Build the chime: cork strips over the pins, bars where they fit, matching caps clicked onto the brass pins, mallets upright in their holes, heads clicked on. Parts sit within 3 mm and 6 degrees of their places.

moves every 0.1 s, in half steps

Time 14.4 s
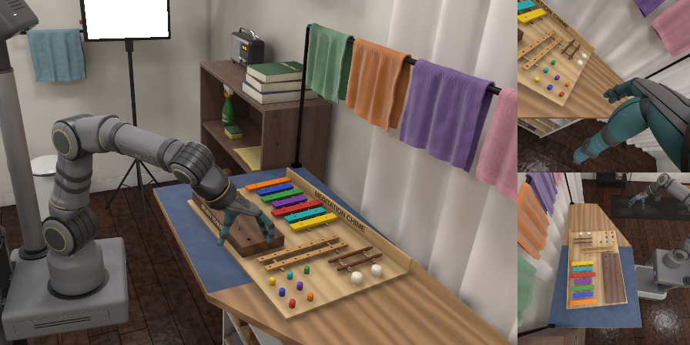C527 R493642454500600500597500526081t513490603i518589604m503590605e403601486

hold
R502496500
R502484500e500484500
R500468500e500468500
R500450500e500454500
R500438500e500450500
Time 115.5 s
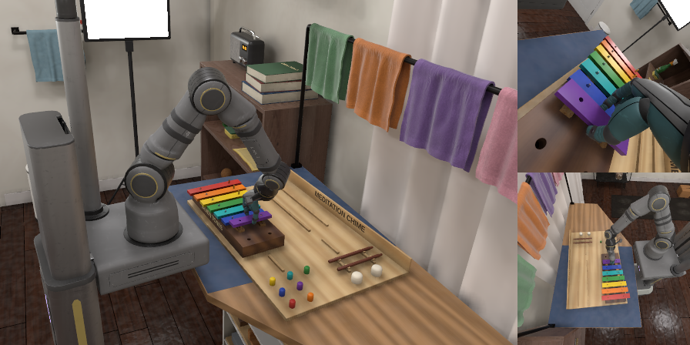C527 R497690553501600500451500587015t513520604i513559605m506536557e471581510

R500512500
R502512500
R502512500
R502510500
R500508500
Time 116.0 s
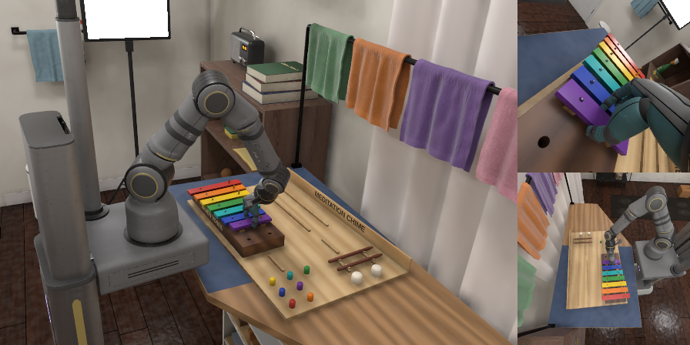C527 R498693553501600500451500587015t513520604i513558605m506536557e473582510

hold
hold
hold
hold
hold
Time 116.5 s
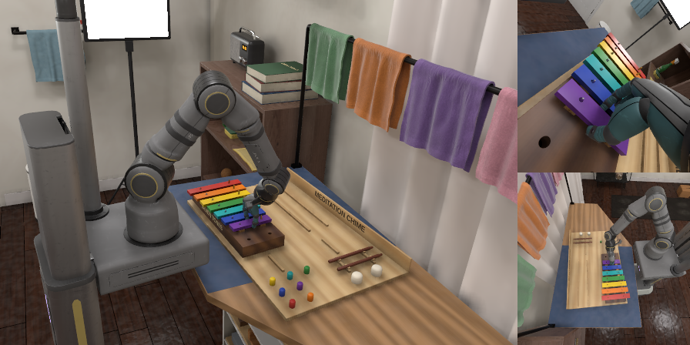C527 R497693553501600501451500587015t513520604i513558605m506536557e473582510

hold
R500500500
Rt499505499
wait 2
R500500500t500502500i500498500
Rt501500500i501500500
Rt500499500i500501500
Rt500499500i500502500
Rt500499500
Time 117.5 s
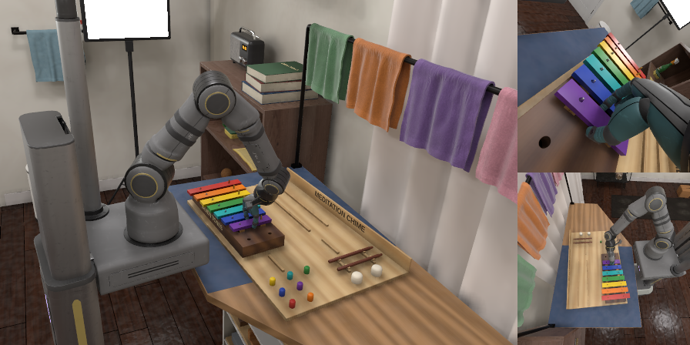C527 R497693553500600501452500587017t513518604i513559605m506536557e473582510

Rt500499500
Ri500503500
hold
hold
Ri500504500
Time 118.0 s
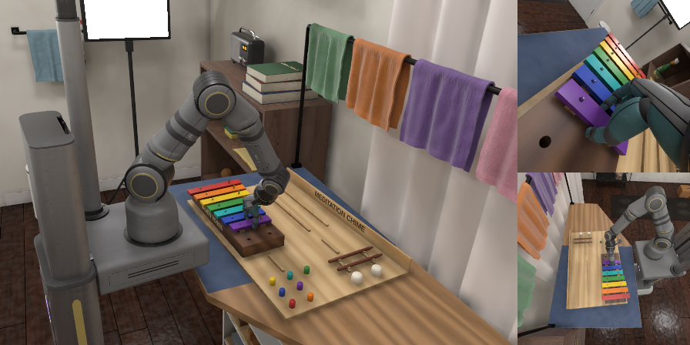C527 R497693553501600501452500587018t512517604i513559605m506536557e473582510

R500490500
R500476500
R507464487500504500500
R522464462500514500500
R537470433500528500500i500499500m500500503
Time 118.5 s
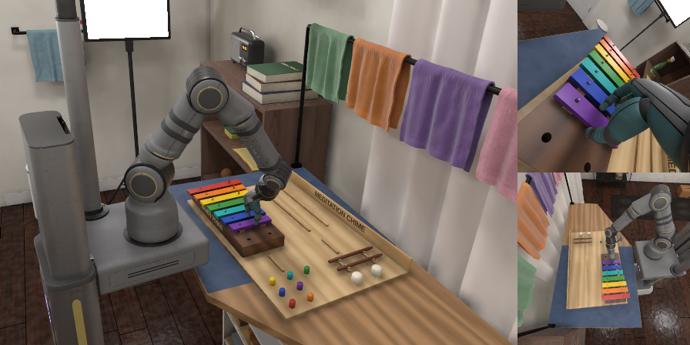C527 R499687550501600501456500590020t512517604i513563605m506536557e469580509

R551482412500538500500t500499500m500500504
R556490401500544500500i500499500
R558496399500546500500m499500503
R555498403500546502500
R554502406500548502500
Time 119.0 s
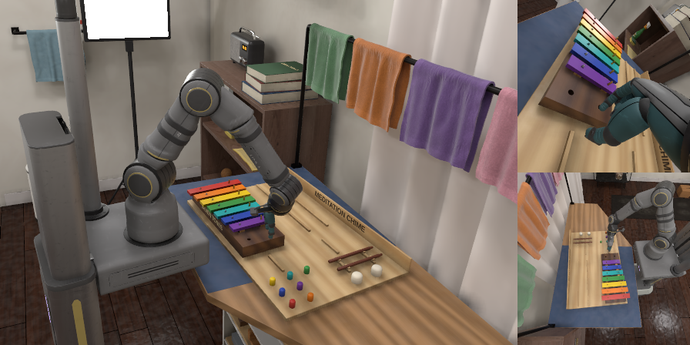C527 R512686528500600501488499599020t512517604i513562605m505536562e467579502

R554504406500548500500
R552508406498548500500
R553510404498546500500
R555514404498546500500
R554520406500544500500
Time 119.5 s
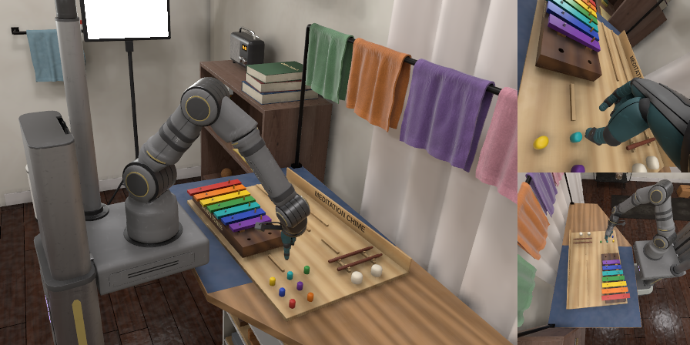C527 R523688508500600500524500597020t512517604i513562605m505536562e470582495

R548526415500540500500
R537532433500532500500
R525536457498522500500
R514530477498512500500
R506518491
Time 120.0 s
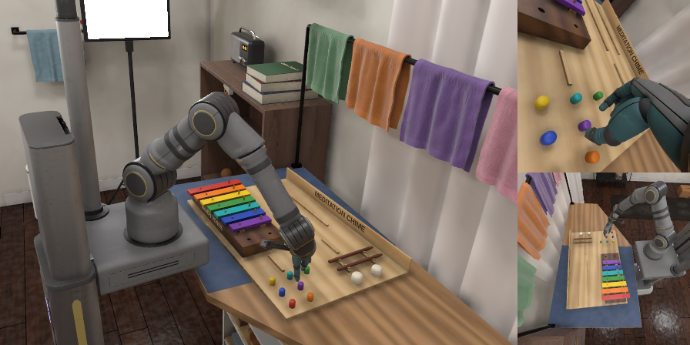C527 R530695496500600500542500591020t512517604i513562605m505536562e475588489

hold
hold
hold
hold
R508488502500506500500t500503500i499499500
R516480502500512500500t500504500i499497500
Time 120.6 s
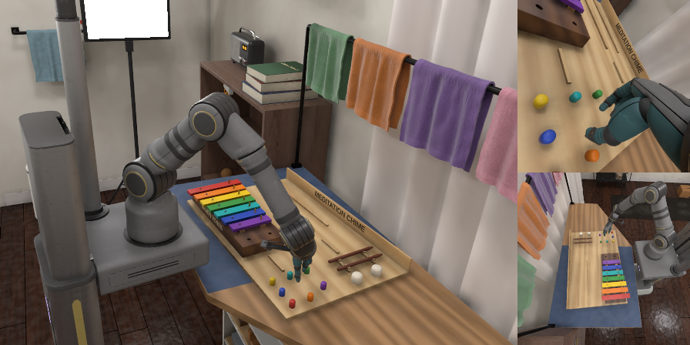C527 R531694496500600500544500590018t512518604i513561605m505536562e475588489

R536476503500522500500t500502500i500500501
R554482505500530500500t501504500i501496500m500500498
R566494506500536500500t500499500i500499500m500501500e518510517
R566506506500536500500t500504499i500495499m501500500
R552518505500528500500t499500500i500499500m500500501
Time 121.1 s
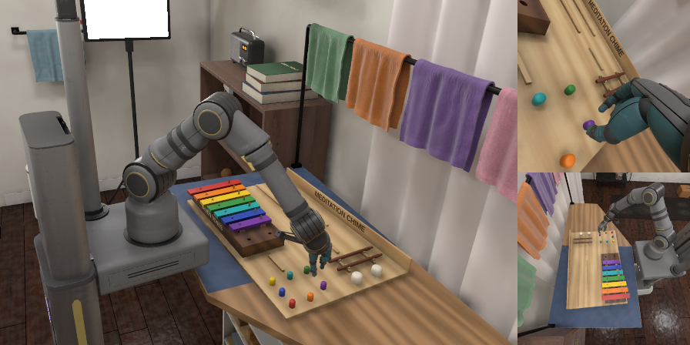C527 R543692497500600500563500577013t513521604i513558605m505536562e477589492

R532524502500520500500t500503500i500497500
R514518501t500503500i500497500m500500498
Rt500499500i499500500m500500501
Ri500502500
Ri500502500
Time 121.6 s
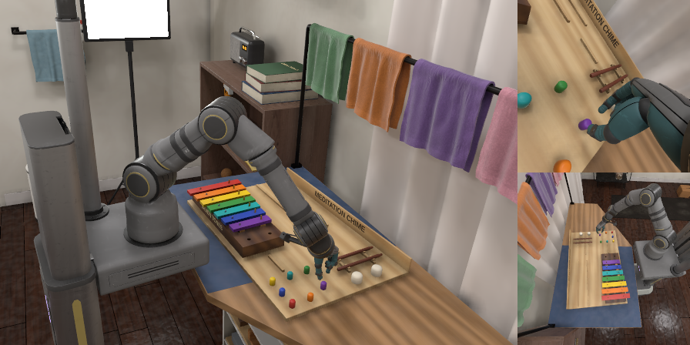C527 R546695497500600500568500573013t512521604i513558605m505536562e479591492

hold
R502502500
R502514499500500498500
R504528499
R502536499
R502534500
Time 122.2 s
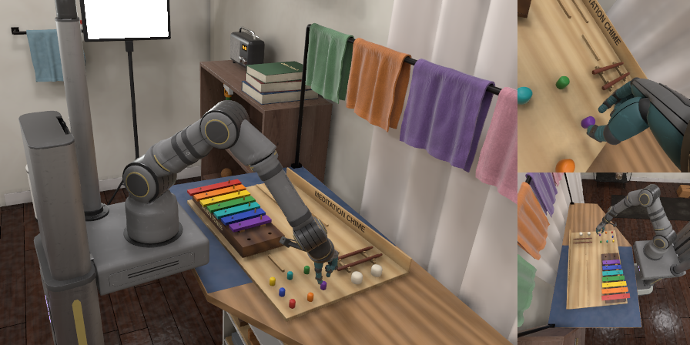C527 R546699497500600500568500573014t512521604i513558605m505536563e481593490

R500528502
R500522500
hold
R502506500
hold
